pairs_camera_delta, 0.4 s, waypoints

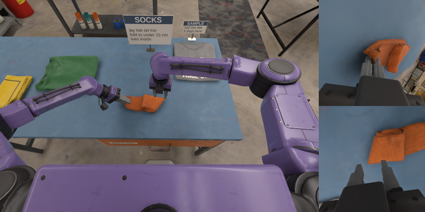R 6 -57 690, 0 45 89, -99 -14 7, 40. L -176 -26 768, 68 31 67, 73 -34 -59, 7. Base. Head 0 63. Camera 1536, 0 -45 -89

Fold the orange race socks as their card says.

R: position x=+1 y=-1 z=-1 rotation rx=-0.4 ry=+0.4 rz=+0.1 | L: position x=-1 y=-1 z=+1 rotation rx=+0.0 ry=+0.1 rz=-0.1 grip=-2 | base forward=+0 left=+0 turn_left=+0.0
